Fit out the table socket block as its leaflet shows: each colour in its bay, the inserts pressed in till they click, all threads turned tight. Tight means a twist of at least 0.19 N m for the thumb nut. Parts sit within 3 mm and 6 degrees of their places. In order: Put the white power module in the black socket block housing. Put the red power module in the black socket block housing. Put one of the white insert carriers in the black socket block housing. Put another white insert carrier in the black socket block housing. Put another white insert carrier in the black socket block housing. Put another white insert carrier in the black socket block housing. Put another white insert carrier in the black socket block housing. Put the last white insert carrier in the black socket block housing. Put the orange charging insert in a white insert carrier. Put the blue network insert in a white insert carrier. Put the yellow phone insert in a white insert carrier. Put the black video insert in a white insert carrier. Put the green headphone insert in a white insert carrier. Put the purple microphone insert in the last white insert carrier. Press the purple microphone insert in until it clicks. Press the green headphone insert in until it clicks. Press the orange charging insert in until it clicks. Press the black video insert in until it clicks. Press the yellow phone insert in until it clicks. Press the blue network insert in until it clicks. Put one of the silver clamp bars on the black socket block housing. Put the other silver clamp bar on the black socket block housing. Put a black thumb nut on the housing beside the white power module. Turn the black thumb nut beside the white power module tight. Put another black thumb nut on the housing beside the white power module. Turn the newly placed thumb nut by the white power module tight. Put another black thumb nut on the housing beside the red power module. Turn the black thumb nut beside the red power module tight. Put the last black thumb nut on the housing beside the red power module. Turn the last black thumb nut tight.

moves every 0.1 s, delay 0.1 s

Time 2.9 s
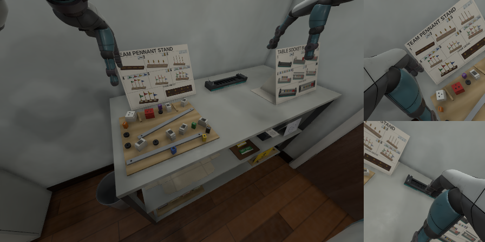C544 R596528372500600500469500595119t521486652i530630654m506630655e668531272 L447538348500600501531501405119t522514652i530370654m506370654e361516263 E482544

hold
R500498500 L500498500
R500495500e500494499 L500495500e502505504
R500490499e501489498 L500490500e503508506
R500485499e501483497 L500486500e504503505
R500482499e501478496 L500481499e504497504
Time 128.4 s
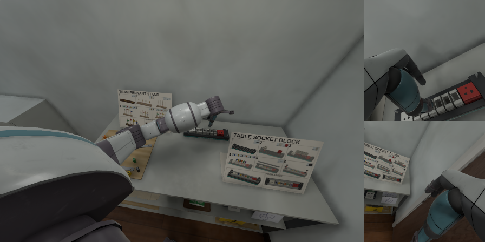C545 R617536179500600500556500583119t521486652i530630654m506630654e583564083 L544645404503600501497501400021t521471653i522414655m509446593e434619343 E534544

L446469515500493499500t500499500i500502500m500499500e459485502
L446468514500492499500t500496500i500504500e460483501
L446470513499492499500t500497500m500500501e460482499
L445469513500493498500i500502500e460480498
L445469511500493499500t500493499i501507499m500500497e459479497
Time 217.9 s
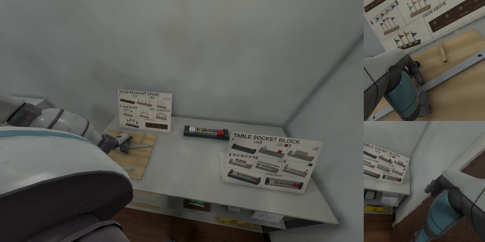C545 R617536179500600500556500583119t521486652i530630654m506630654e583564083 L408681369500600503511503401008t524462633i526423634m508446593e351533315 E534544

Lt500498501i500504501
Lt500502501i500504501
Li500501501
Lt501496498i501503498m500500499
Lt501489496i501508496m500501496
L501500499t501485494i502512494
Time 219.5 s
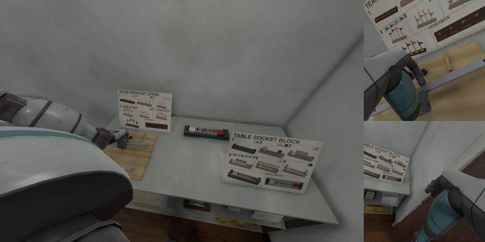C545 R617536179500600500556500583119t521486652i530630654m506630654e583564083 L408669369500600503510503401003t524459633i528427635m508445580e350523311 E534544

L500489500m500499499
L504478501
L522478506
L543485511500501500500
L557492516500502500500
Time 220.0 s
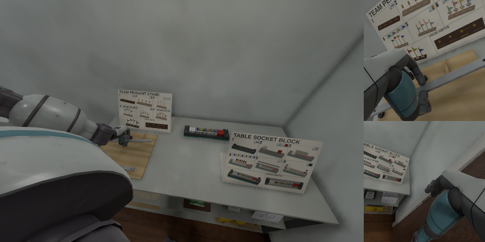C544 R617536179500600500556500583119t521486652i530630654m506630654e583564083 L414661371500600503510503401003t524459633i528427635m508444579e350520310 E534544

L561497518500502500500
L562499517500502500500
L562499517501502499500
L562498517501502499500
L562499516501502500500
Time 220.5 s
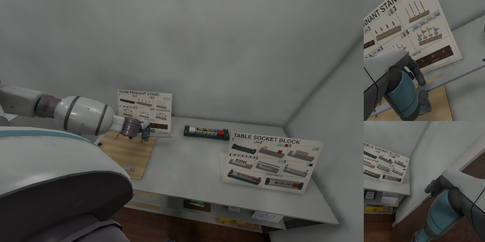C545 R617535179500600500556500583119t521486652i530630654m506630654e583564083 L451659381501600503506503400003t524459633i528427635m508444579e357546324 E534544

L563499517501502500500
L563499517501502500500e533550528
L562499517501502500500e538546528
L562498517501502499500
L562498516501502499500
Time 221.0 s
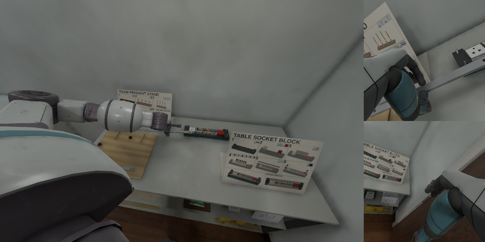C545 R617535179500600500556500583119t521486652i530630654m506630654e583564083 L485658390502600504503504400003t524459633i528427635m508444579e375573339 E534544

L562499515501502500500
L562500516502502500500e551534522
L562500517e553528521
L562500517501502499500e555525518
L561501516501502499500e555523515
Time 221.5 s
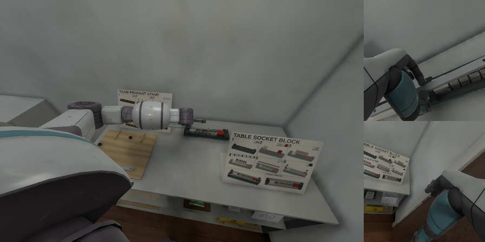C545 R617535179500600500556500583119t521486652i530630654m506630654e583564083 L515658399502600505500505400003t524459633i528427635m508444579e397588349 E534544

L557503515e553519513
L552505514502502500500t504485494i501515492
L544505512
L534505509501501499500
L521506506
